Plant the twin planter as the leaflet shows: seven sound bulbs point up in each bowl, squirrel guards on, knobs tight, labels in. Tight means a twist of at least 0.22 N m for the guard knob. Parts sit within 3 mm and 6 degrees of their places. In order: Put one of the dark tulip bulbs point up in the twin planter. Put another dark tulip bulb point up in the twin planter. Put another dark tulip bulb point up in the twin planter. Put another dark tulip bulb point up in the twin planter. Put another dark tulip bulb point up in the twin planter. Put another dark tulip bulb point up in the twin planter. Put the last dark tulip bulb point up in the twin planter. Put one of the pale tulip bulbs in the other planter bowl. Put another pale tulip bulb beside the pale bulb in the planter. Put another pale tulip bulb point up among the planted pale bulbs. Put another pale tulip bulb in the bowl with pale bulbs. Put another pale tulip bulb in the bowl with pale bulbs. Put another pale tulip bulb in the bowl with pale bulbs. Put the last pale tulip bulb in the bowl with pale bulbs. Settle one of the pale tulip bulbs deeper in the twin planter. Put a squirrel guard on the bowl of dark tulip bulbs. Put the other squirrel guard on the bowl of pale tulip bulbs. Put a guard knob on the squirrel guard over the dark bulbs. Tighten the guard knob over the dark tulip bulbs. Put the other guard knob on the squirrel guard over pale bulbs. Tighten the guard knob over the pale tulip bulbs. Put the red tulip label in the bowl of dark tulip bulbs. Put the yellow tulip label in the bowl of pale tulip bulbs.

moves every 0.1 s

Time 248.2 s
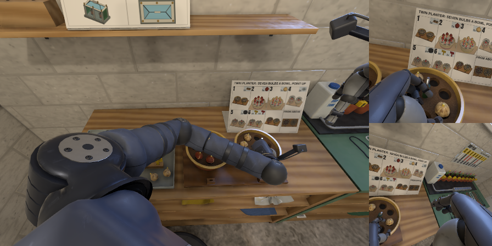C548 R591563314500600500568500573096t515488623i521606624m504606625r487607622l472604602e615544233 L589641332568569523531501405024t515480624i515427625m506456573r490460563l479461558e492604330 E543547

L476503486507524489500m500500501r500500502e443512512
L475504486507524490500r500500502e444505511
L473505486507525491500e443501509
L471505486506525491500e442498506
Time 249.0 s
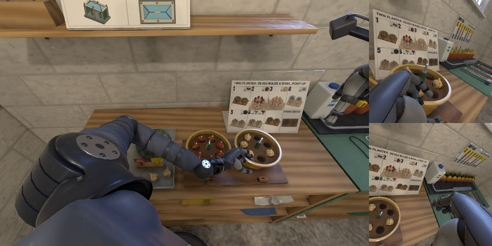C548 R591563315500600500568500573096t515488623i521606624m504606625r487607622l472604602e615544233 L565643317583550476461521410024t515480624i515426625m506456574r490460566l479461560e444605334 E543547

L460504487507525498500e447492485
L463503489506521500500e455493483
L468503492506516501500e464495482
L474501494506513502500e471497483
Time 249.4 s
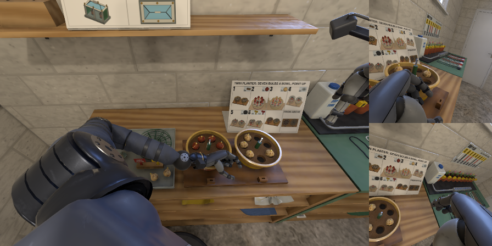C548 R591563315500600500568500573096t515488623i521606624m504606625r487607622l472604602e616544233 L549645312572554457436529429024t515480624i515426625m506456574r490460566l479461560e425602327 E543547

L477502496505510503500e476499484
L480501497505508502500
L481500497505507502500
L482500497504506502500
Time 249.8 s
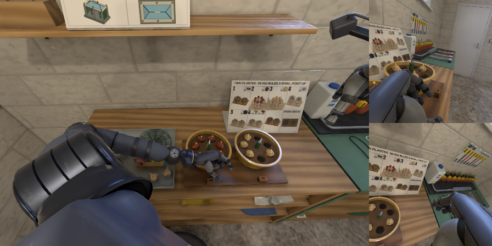C548 R591563315500600500568500573096t515488623i521606624m504606625r487607622l472604602e615544233 L539645310564560452426531440024t515480624i515426625m506456574r490460566l479461560e415600321 E543547

L483500498505506503500
L478501498507507504500e485486496
L470500499510509505500e481480495
L460502500515510507500e475471494
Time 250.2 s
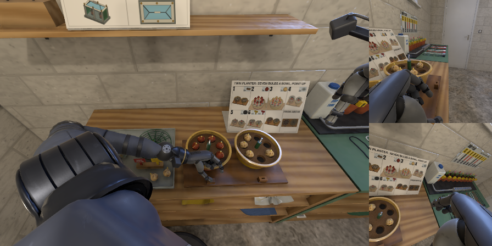C548 R591563315500600500568500573096t515488623i521606624m504606625r487607622l472604602e615544233 L529646309555569453418533452024t515480624i515426625m506456574r490460566l479461560e408595318 E543547

L453502501519510508500e474462495
L455502502520509507500
L462503503519508506500
L467504505518506506500
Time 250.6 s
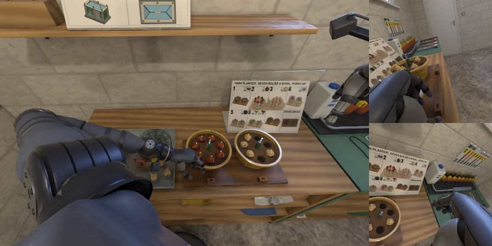C548 R591563315500600500568500573096t515488623i521606624m504606625r487607622l472604602e616544233 L510648311542585468410534473024t515480624i515426625m506456574r490460566l479461560e398579316 E543547

L469505507518505505500
L469506507519505505500
L468507508521506504500e479497464
L467510510523506504500e476515443
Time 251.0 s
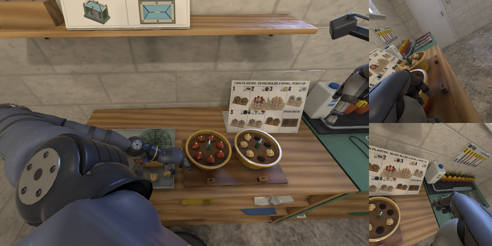C548 R591563314500600500568500573096t515488623i521606624m504606625r487607622l472604602e615544233 L496650314534594491406533491024t515480624i515426625m506456574r490460566l479461560e390573306 E543547

L465513512524505505500e480523433
L468515511522505505500e489524437
L474516510519505504500e497527442
L482519509516506503500e504528455
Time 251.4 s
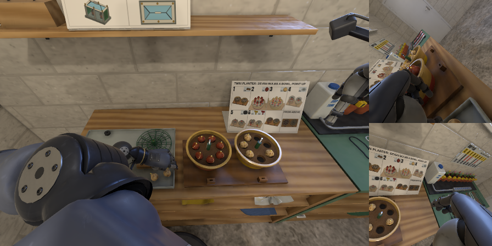C548 R591563315500600500568500573096t515488623i521606624m504606625r487607622l472604602e616544233 L483657321529594520404528508024t515480624i515426625m506456574r490460566l479461560e385584280 E543547

L488521507512506502500e508527468
L493516504507504502500e505516482
Le502506494
hold
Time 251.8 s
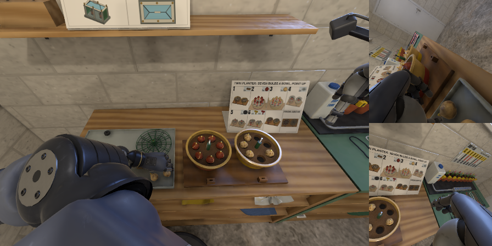C548 R591563314500600500568500573096t515488623i521606624m504606625r487607622l472604602e615544233 L479663323528592529404524517024t515480624i515426625m506456574r490460566l479461560e387591270 E543547

L500499500500500500500
hold
hold
L500509499t500503500i500497500
L501517498500499500500t500505500i500495500
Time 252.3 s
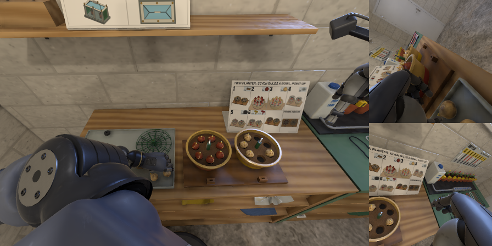C548 R591563315500600500568500573096t515488623i521606624m504606625r487607622l472604602e615544233 L479664323528592529404523517025t515481624i515426625m506456574r490460566l479461560e388592270 E543547

L501519499
L500516500
L500510500
hold
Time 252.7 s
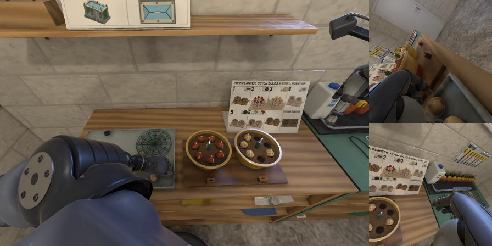C548 R591563315500600500568500573096t515488623i521606624m504606625r487607622l472604602e615544233 L479671323528591530404524516031t515485624i515422625m506456574r490460566l479461560e390596269 E543547

hold
hold
Lt501494500i500505500
hold
Lt500494500
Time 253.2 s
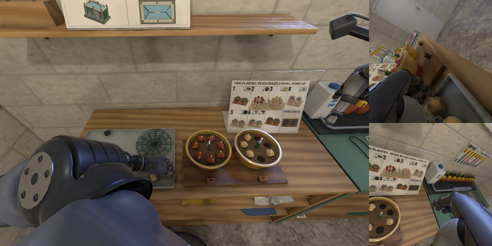C548 R591563315500600500568500573096t515488623i521606624m504606625r487607622l472604602e615544233 L479671323527591530404524516024t515480624i515426625m506456574r490460566l479461560e390596269 E543547

Lt500496500i500504500
Lt500496500i500504500
Lt500496500i500504500
Lt500496500i500504500
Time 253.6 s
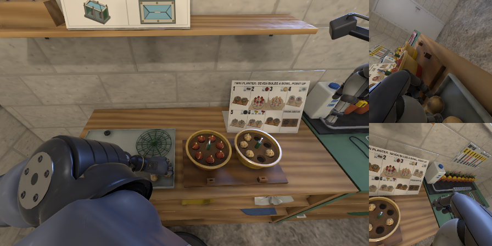C548 R591563315500600500568500573096t515488623i521606624m504606625r487607622l472604602e615544233 L479671323527591530404524516017t515475624i515430625m506456574r490460566l479461560e390596269 E543547

Lt500496500i500504500
Lt500499500i500501500
Lt500495499i500505499m500500498r500500499l500500499
L500493500t500490498i501509498m500500497r500500497l501500497
L500482500m500500497
L498469500500499501500t500489498i501510498m500500497r500500497l501500497e492483496
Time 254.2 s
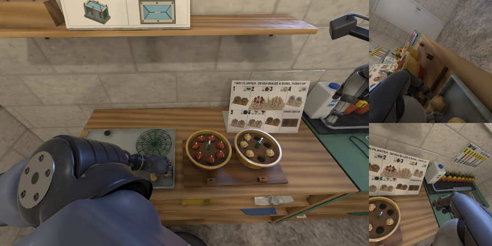C548 R591563315500600500568500573096t515488623i521606624m504606625r487607622l472604602e615544233 L479667322528591530404524516008t515469624i516436624m507456571r490460563l479461557e388594270 E543547

L493459501499496503500t501493498i501507498m500500497r500500497l500500498e495488481
L483456504497493505500t501494499i501506499m500500497r500500497l500500498e499494468
L501501499500500500500t500504502i499496502m500500505r500500504l500500504e500500501
Lt499503503i498496503e500502517
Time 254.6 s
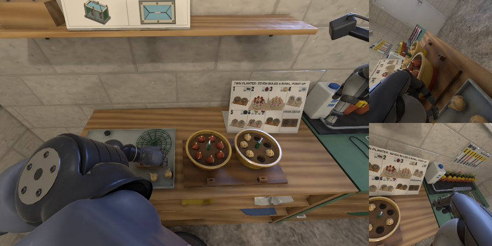C548 R591563315500600500568500573096t515488623i521606624m504606625r487607622l472604602e615544234 L477656323524593529403521512000t516462623i517442624m507456569r490460561l479461556e387591265 E543547

Lt499501502i499498502
L500501502t499496500i500503500l500500501
Lt500494500i501506500
Lt500494500
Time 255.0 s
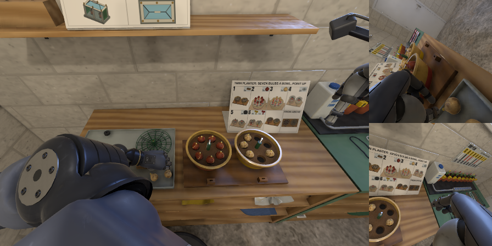C548 R591563314500600500568500573096t515488623i521606624m504606625r487607622l472604602e615544233 L478659322525592529403522514000t515462624i516442625m507456574r490460566l479461560e387591266 E543547

Lt500499500i500501500
L500499501497502500500t500514500i499489500e501503502
L501498502493504500500t500523500i499480500e504508506
L502499501488506501500t500522500i499481500e508515511
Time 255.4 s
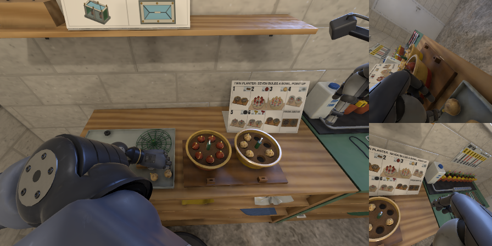C548 R591563315500600500568500573096t515488623i521606624m504606625r487607622l472604602e615544233 L478659323526593524404523516012t515471625i515434626m507456574r490460566l479461560e388592268 E543547

L503502500484508501500e509517519
L504504500482509501500
L504506501482510501500
L503508501484508501500i500499500
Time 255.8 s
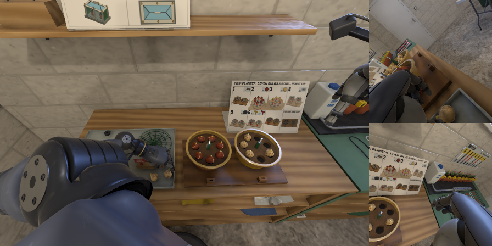C548 R591563315500600500568500573096t515488623i521606624m504606625r487607622l472604602e615544233 L480660322526597497406526522030t515484625i515422626m507456574r490460566l479461560e391597280 E543547

L502509501487507501500
L501506500492504500500
hold
L500500499499500500500
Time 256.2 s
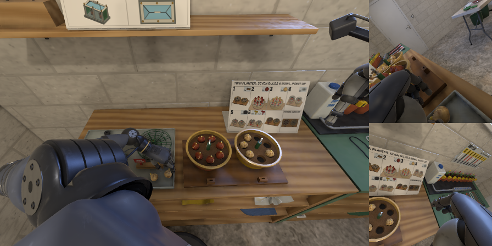C548 R591563314500600500568500573096t515488623i521606624m504606625r487607622l472604602e615544233 L480663321525595483407528525031t515485625i515422626m507456574r490460566l479461560e394599287 E543547

hold
hold
L501507501500501500500
L501515501500503500500
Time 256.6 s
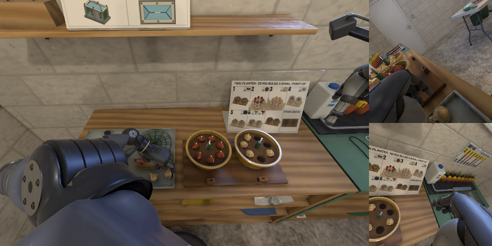C548 R591563315500600500568500573096t515488623i521606624m504606625r487607622l472604602e615544233 L480664321525595483407528525031t515485625i515422626m507456574r490460566l479461560e394600287 E543547

L501519501
L500518500
L500512499
L500505499
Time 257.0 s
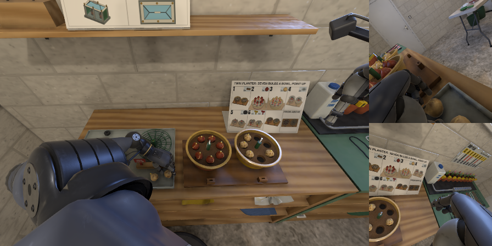C548 R591563314500600500568500573096t515488623i521606624m504606625r487607622l472604602e615544233 L480671322524595482408529527031t515485625i515422626m507456574r490460566l479461560e397603288 E543547

hold
hold
L500500500
L500499500
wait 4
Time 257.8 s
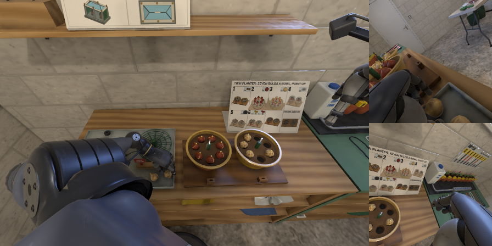C548 R591563315500600500568500573096t515488623i521606624m504606625r487607622l472604602e615544233 L480671322524595482408528527031t515485625i515422626m507456574r490460566l479461560e397603289 E543547

Lt500495500i500505500
Lt500494500i500506500
Li500506500
Lt500495500i500506500
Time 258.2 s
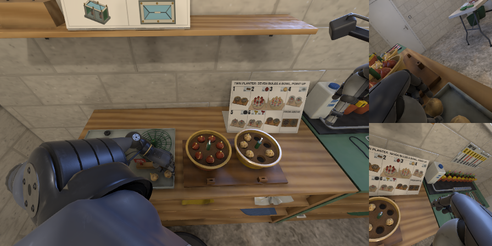C548 R591563315500600500568500573096t515488623i521606624m504606625r487607622l472604602e615544233 L480671322524595482408528527023t515479625i515428626m507456574r490460566l479461560e397603288 E543547

Lt500495500i500506500
Lt500495500i500506500
Lt500494500i500506500
Lt500496499i500505499m500500499
Lt500492498i501509498m500500497r500499498l500500498
L500500500t501488496i502513496r500500497
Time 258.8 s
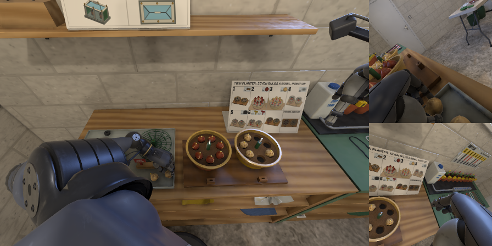C548 R591563315500600500568500573096t515488623i521606624m504606625r487607622l472604602e615544233 L480671322524595482408529527017t515476625i515432626m507456573r490460565l479461559e397603288 E543547

Li502512497m500500497r500500497l501500497
Lt501486497i502513497m500500497r500500497
Lm500500497r500500497l501499498
Lm500500497r500500497l500500498
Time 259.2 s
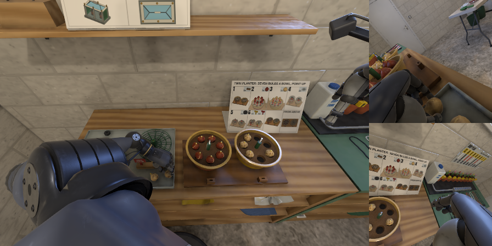C548 R591563315500600500568500573096t515488623i521606624m504606625r487607622l472604602e615544233 L480671322524595482408529527016t515475624i515433626m507456569r490460561l479460556e397603288 E543547

hold
L500498500i502514496m500500497r500499497l500500498
L500487500
L500474501500498500500m500500497l500499498e492489498
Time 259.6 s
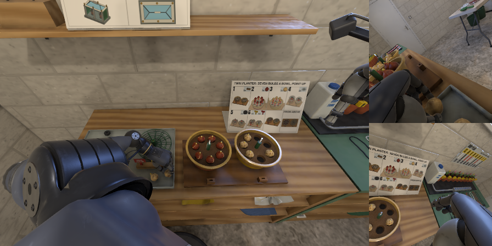C548 R591563314500600500568500573096t515488623i521606624m504606625r487607622l472604602e615544233 L480667322524595482408528527016t515475625i515433626m507456566r490459558l479460553e396602288 E543547

L498464507500492500500m500500497r499499498l500499498e489486492
L495460514501487500500
L491459525501481499500
L485461535500476499500m500499499r500498499l500499499
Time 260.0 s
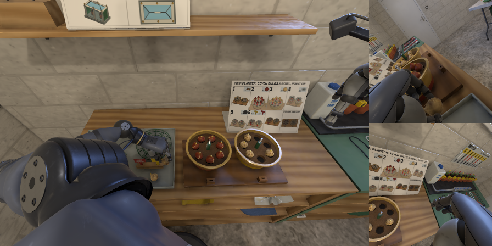C548 R591563315500600500568500573096t515488623i521606624m504606625r487607622l472604602e615544233 L478650330528595489404529505016t515475625i515433626m507456563r490458556l478459552e391595284 E543547

L478470542499474499500e498503479
L471480544498472500500e503510479
L462492544497471501500e504511481
L455502541496472501500e507515482
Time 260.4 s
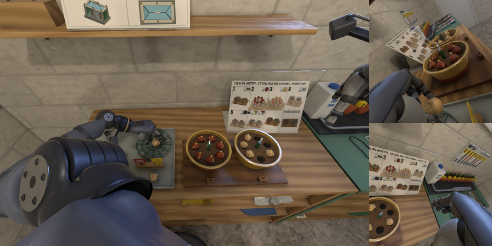C548 R591563315500600500568500573096t515488623i521606624m504606625r487607622l472604602e615544233 L464643349530595498410528466016t515475625i515433626m507455562r490457556l478458551e390597276 E543547

L449512535497472501500e507514480
L446519528498472501500
L443524520500472502500
L444527513502472502500
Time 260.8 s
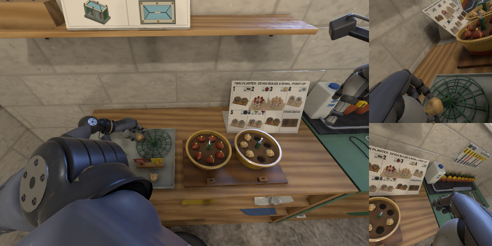C548 R591563314500600500568500573096t515488623i521606624m504606625r487607622l472604602e615544233 L441651360528596508432526432016t515475625i515433626m507455562r490457556l478458551e393601267 E543547

L452528507504474503500
L462529503504477504500
L475529500503483503500
L486527499503488502500
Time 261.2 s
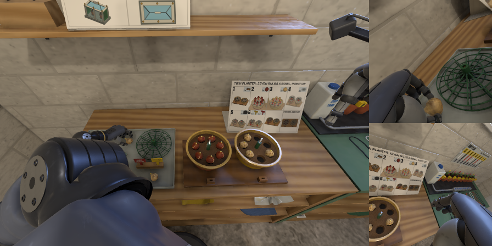C548 R591563315500600500568500573096t515488623i521606624m504606625r487607622l472604602e615544233 L426663362521596520454528416016t515475625i515433626m507455562r490457556l478458551e397606257 E543547

L494518499
L498507500500498501500
L500501500
hold
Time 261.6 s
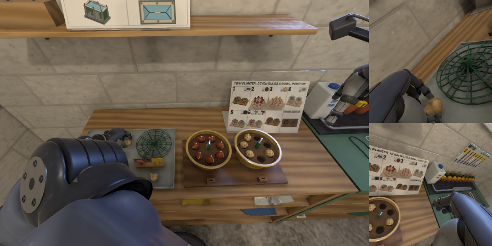C548 R591563315500600500568500573096t515488623i521606624m504606625r487607622l472604602e615544233 L425666362519596521457528414016t515475625i515433626m507455562r490457556l478458551e399608256 E543547

hold
L500505499
L500510499
L501511500
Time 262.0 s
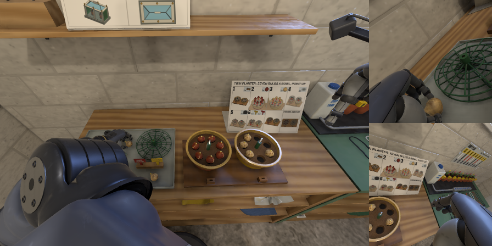C548 R591563315500600500568500573096t515488623i521606624m504606625r487607622l472604602e615544233 L425669362519596521456528414016t515475625i515433626m507455562r490457556l478458551e400609256 E543547

L500509500
L500506500
hold
hold
hold
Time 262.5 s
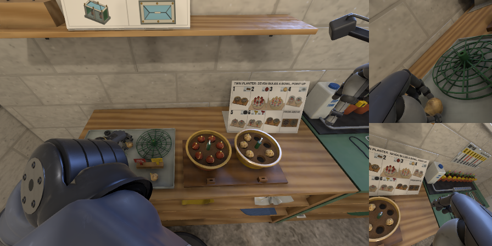C548 R591563315500600500568500573096t515488623i521606624m504606625r487607622l472604602e615544233 L425671362519596521456528414016t515475625i515433626m507455562r490457556l478458551e401610257 E543547

hold
Lt500490498i501510498
Lt500497499i500503499
Lt500501500i500499500
Lt500502500i500498500
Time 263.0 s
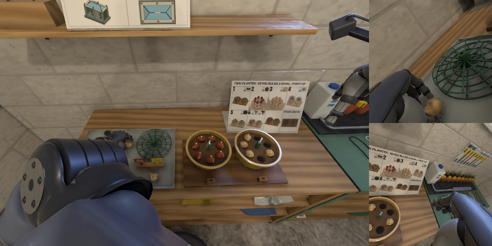C548 R591563315500600500568500573096t515488623i521606624m504606625r487607622l472604602e615544233 L425671362519596521456528414019t515477625i515432626m507455562r490457556l478458551e401610257 E543547

Lt500503500i500497500
Lt500504500i500496500
Lt500504500i500495500m500501505r500502504l500502504
Lt500502500m500502507l500501503
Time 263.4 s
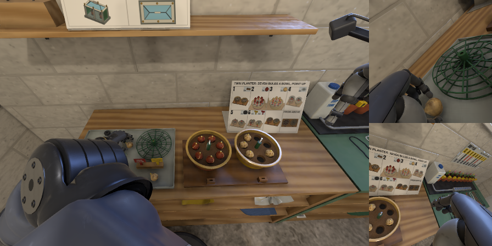C548 R591563315500600500568500573096t515488623i521606624m504606625r487607622l472604602e615544233 L425671362519596521456528414025t515481625i515427626m507456565r490458558l478459553e401610256 E543547

Li500499500m499501508r500502507l501502505
Lt500499500m499500506r500500504l501500503
L500498500m500500504r500500502l500500503
L500488500m500500502r500500502l500500502
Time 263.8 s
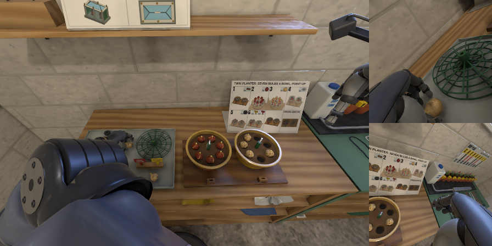C548 R591563315500600500568500573096t515488623i521606624m504606625r487607622l472604602e615544233 L425670362519596521456528414024t515480625i515426626m506457573r490459563l478460557e400610256 E543547

L500479500500500499500m500500502r500500502
L499481500496500496500r500500502l501500501
L498490501491500491500r500500502l501500501
L497495503487500487500
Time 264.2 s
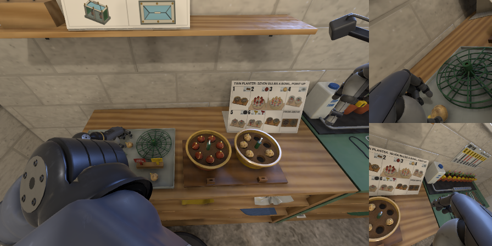C548 R591563315500600500568500573096t515488623i521606624m504606625r487607622l472604602e615544233 L425664362528595513459524412024t515480625i515426626m506457574r490459565l479460559e397606258 E543547

L496497504485500484500r500501501l500501501
L496498504483500482500
L497499504481500480500
L497500504482501481500e502503532
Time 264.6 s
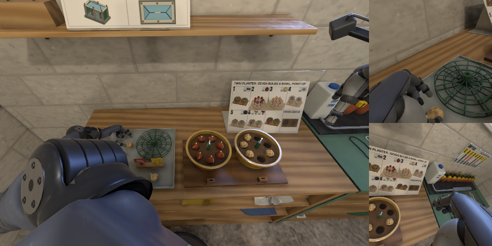C548 R591563315500600500568500573096t515488623i521606624m504606625r487607622l472604602e615544233 L424662363553584489464511408024t515480625i515426626m506457574r490460566l479461559e395605269 E543547

L497502503484501483500e505504530
L498504502486500486500
L498505502489500489500
L499503501494500494500
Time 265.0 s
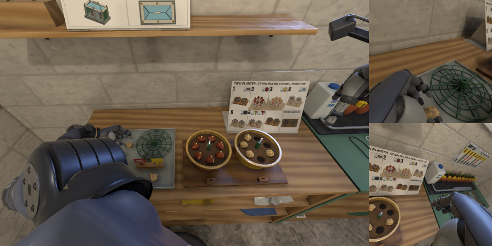C548 R591563314500600500568500573096t515488623i521606624m504606625r487607622l472604602e616544233 L424664363568569475464501407024t515480625i515426626m506457574r490460566l479461559e398607280 E543547

hold
hold
hold
hold
hold
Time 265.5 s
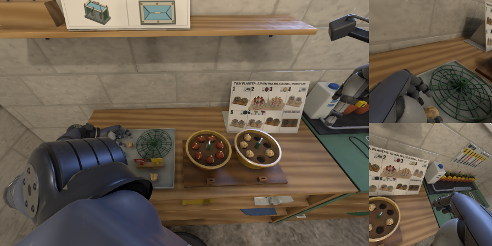C548 R591563315500600500568500573096t515488623i521606624m504606625r487607622l472604602e615544233 L424663363568569474464501407024t515480625i515426626m506457574r490460566l479461559e398607282 E543547

L501501499
hold
hold
hold
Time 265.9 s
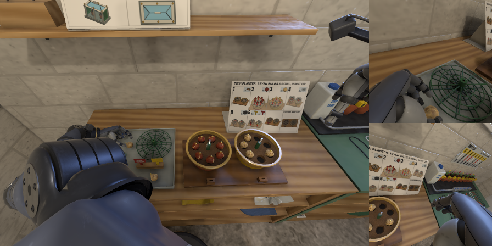C548 R591563315500600500568500573096t515488623i521606624m504606625r487607622l472604602e615544233 L424664363568569474464501407024t515480625i515426626m506457574r490460566l479461559e398607281 E543547

L500504501499503500500t500505500i500496500
L500509501499506500500
L500511502499507500500
L500511502500506500500
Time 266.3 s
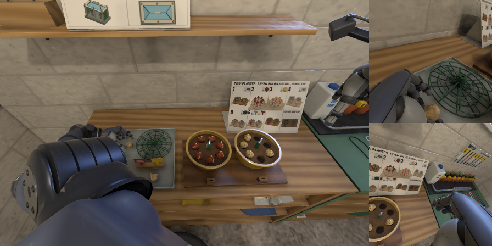C548 R591563315500600500568500573096t515488623i521606624m504606625r487607622l472604602e615544233 L424667363566568469458500409030t515484625i515422626m506457574r490460566l479461559e399607287 E543547

L500512501500504500500
L500514499
L500510499
hold
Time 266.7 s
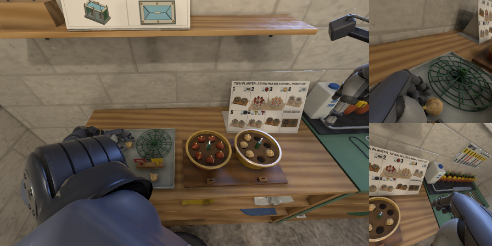C548 R591563315500600500568500573096t515488623i521606624m504606625r487607622l472604602e615544233 L424672363565568467455500411031t515485625i515422626m506457574r490460566l479461559e402609291 E543547

hold
hold
Lt500493500i500506500
hold
Lt500494500i500507500
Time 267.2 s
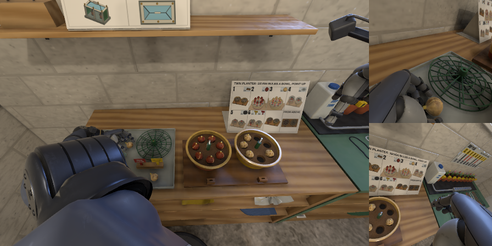C548 R591563315500600500568500573096t515488623i521606624m504606625r487607622l472604602e615544233 L424672363565568467455500411024t515480625i515426626m506457574r490460566l479461559e402609291 E543547

Lt500495500i500507500
Lt500496500i500507500
Lt500496500i500507500
Li501505498
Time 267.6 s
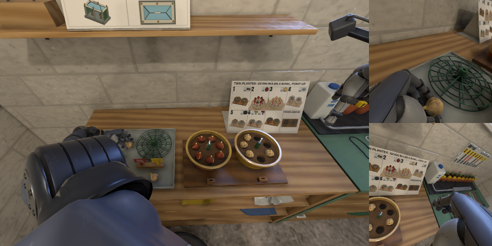C548 R591563315500600500568500573096t515488623i521606624m504606625r487607622l472604602e615544233 L424672363565568467455500411018t515477625i515431626m506457574r490460566l479461559e402609291 E543547

Lt501492498i502509497m500500498r500499498l500499498
Lt501487496i502512496m500500497r500500497l501500497
Lm500500497r500500497l501499497
Lt501487497m500500497r500500497l501499497
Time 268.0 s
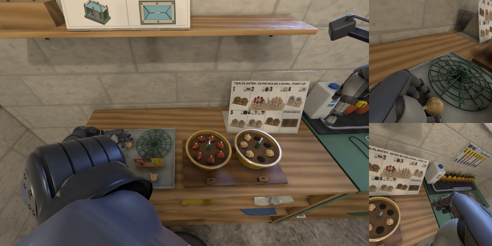C548 R591563315500600500568500573096t515488623i521606624m504606625r487607622l472604602e615544233 L424672363565568467455499411017t515476624i515433625m506457571r490460563l479461557e402609291 E543547

Li501512497m500500497r500500497
L500493500t501488498m500500497r500500497l500500498
L501482500
L508472502503502500500m500500497r500499497l500500498
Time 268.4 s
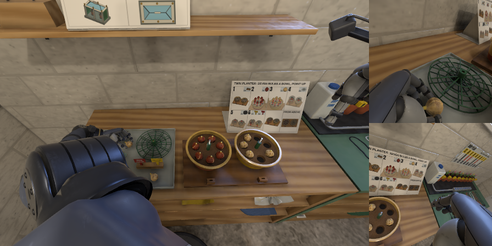C548 R591563314500600500568500573096t515488623i521606624m504606625r487607622l472604602e615544233 L424669363565568467455499411017t515476624i515433625m506456568r490460560l479460554e400607289 E543547

L519465503506505501500e491494488
L532463505508508501500m500500497r500499498l500499498
L543464507510509501500
L551466508510509501500m500499498r499499498
